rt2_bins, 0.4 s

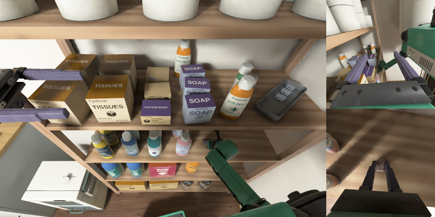R 449 -339 20, 59 -10 -80, -18 -98 -1, 26. L 348 109 563, -13 -99 -7, -99 13 -7, 80. Camera 129 -16 734, 64 -14 -75, -21 -98 0

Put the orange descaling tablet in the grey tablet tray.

0 116 130 140 128 128 128 186 128 128 128 128 128 128 0
